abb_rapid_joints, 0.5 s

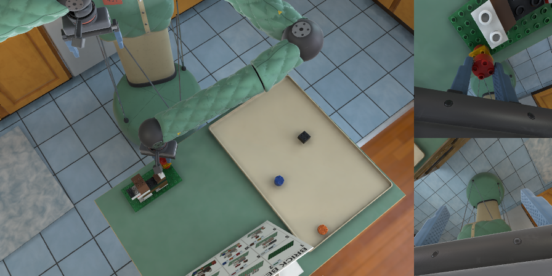R joints 115 40 -75 125 -56 103 -89, 490 -83 449, 0 0 -100, 0 -100 0, 110. L joints 99 29 -106 110 93 -76 57, 692 7 70, 0 0 -100, -38 -93 0, 31. Torso joints 662. Camera 1204 78 1335, -40 7 -91, 22 97 -3
T_ROB_R: MoveAbsJ [115.5,40.3,-75.0,125.3,-55.9,102.8,-88.5], vmax, fine, tool0;
T_ROB_R: g_MoveTo 110.0;
T_ROB_L: MoveAbsJ [98.8,29.5,-106.0,110.0,93.0,-76.5,57.1], vmax, fine, tool0;
T_ROB_L: g_MoveTo 31.0;
Set_torso [661.7];

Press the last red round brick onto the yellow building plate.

T_ROB_R: MoveAbsJ [115.3,40.3,-75.1,125.4,-56.1,102.6,-88.5], vmax, fine, tool0;
T_ROB_L: MoveAbsJ [98.2,29.4,-106.7,109.9,92.2,-75.7,57.3], vmax, fine, tool0;
T_ROB_L: g_MoveTo 0.5;
Set_torso [664.3];
